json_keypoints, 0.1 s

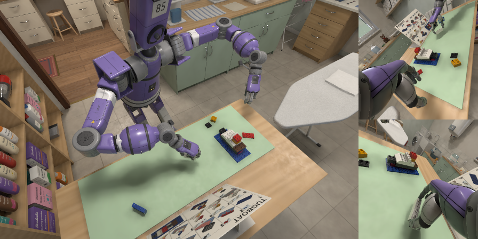R 472 -128 934, 0 0 -100, 83 56 0, 38, tips 15 10 125, 16 83 125, 6 44 66, -10 41 58. L 480 336 1001, 0 0 -100, -59 81 0, 46, tips 16 -16 124, 24 -77 126, 6 -77 125, -10 -41 66. Base. Camera 733 -429 1729, -45 42 -79, 71 71 -3
{"right": {"points": [471.3, -128.2, 1054.1, 447.6, -144.3, 934.1, 495.5, -112.3, 934.2], "thumb": [14.6, 10.5, 124.5], "index": [15.8, 82.5, 125.4], "middle": [6.2, 43.6, 65.9], "ring": [-9.8, 41.1, 57.9]}, "left": {"points": [480.0, 335.7, 1121.2, 460.4, 362.8, 1001.3, 499.5, 309.5, 1001.1], "thumb": [15.5, -16.0, 124.5], "index": [23.6, -77.2, 125.6], "middle": [6.0, -77.0, 125.2], "ring": [-10.3, -40.5, 65.8]}, "base": [0.0, 0.0, 0.000]}

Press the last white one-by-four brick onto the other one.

{"right": {"points": [490.3, -80.5, 1075.2, 474.8, -95.1, 955.1, 506.5, -65.9, 955.2], "thumb": [17.2, 42.4, 118.4], "index": [18.4, 50.9, 118.4], "middle": [6.2, 43.6, 63.6], "ring": [-9.8, 41.6, 56.8]}, "left": {"points": [480.3, 335.8, 1121.0, 460.7, 362.8, 1001.1, 499.7, 309.5, 1000.9], "thumb": [15.6, -16.1, 124.5], "index": [24.1, -77.0, 125.6], "middle": [5.9, -76.2, 125.2], "ring": [-10.3, -40.5, 65.9]}, "base": [0.1, 0.1, 0.000]}
